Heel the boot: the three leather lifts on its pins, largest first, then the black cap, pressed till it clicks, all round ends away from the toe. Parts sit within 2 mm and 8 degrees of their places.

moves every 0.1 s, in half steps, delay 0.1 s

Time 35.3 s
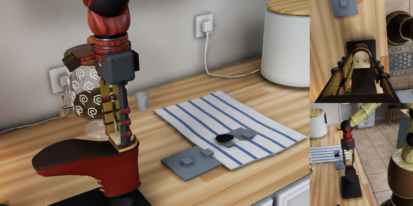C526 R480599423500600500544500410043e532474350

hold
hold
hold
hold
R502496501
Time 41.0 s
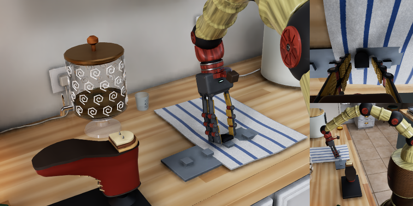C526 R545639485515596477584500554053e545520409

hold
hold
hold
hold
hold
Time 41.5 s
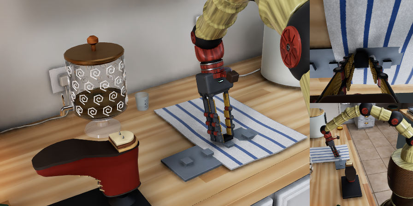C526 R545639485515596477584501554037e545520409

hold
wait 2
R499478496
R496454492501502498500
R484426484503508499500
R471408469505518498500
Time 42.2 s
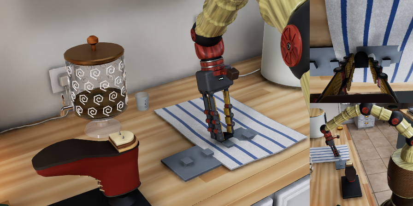C526 R545635485515596477584500554036e545518408

R453400452510536495500
R439402438515552494500
R428410428515562494500
R423416424515566494500
R419424423514568496500
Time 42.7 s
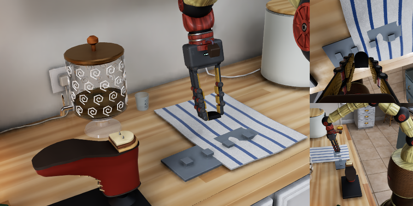C526 R533613473512598483597492523036e542498392

R418430420513566498500
R414436417513566498500
R411438414513566500500
R409442413512568502500
R410448412511568504500
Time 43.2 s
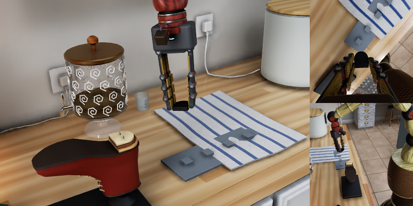C526 R512596453507599491593490465036e538482369

R410456412509566503500
R410464412509564503500
R416476420507556505500
R426490428504546506500
R443512444502530505500
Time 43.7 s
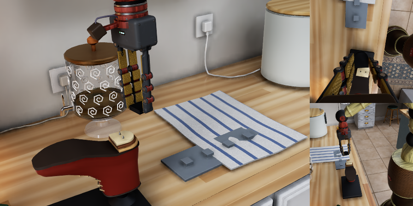C526 R489586431502600499560498420036e536473350

R461528461501518503500
R482534479499508502500
R494528492
R503516499
Re490494509
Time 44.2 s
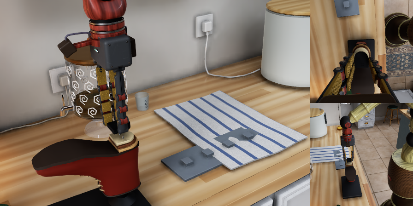C526 R479592423501600500547499412036e533474348

hold
hold
hold
R503498499
hold
R506498500
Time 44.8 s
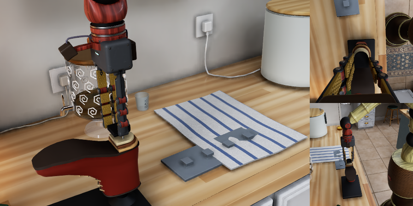C526 R479593423500600500547500412037e533473348

hold
R506498500
hold
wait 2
R504500501
R504504501
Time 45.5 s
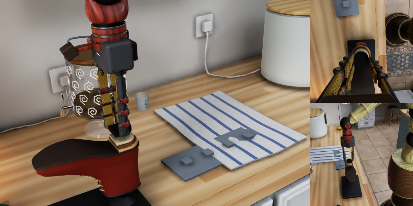C526 R480593423500600500547500412037e533473348

R504508499
R503508499
R503508499
R503506499
R504506499
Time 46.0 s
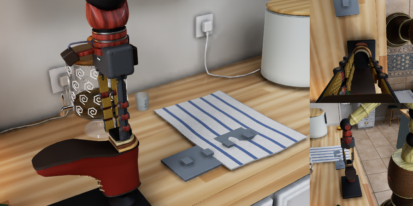C526 R480596423500600500547500412037e532474349

R504508499
R504512499
R504516499
R503518499
R503522499
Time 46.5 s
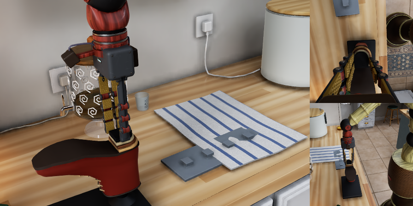C526 R480597423500600500547500412037e532474350

R503524499
R502496501
hold
hold
hold
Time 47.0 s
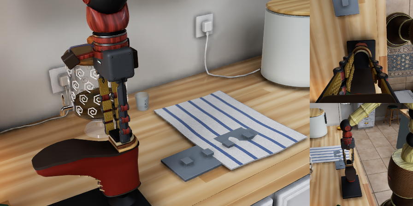C526 R480597423500600500547499412037e532474350

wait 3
R503490499
hold
hold
R503496499
hold
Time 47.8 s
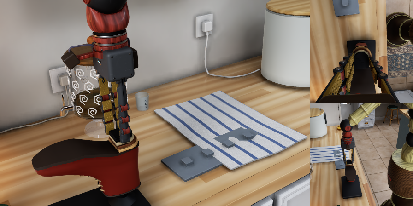C526 R480597423500600500547500412037e532474349

hold
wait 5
R503498499500500500513
hold
hold
hold
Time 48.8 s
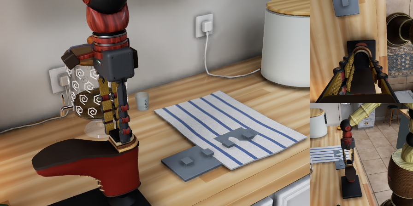C526 R480597423500600500547500412038e532474350

hold
hold
R504496499
hold
hold
R503492499
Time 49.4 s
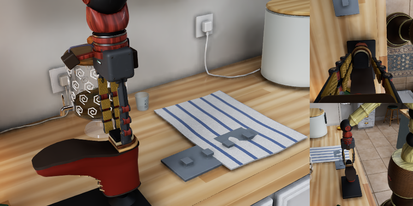C526 R480597423500600500547500412051e532474350

R503472499
R503446499
R503418499
R504404499
R504404501
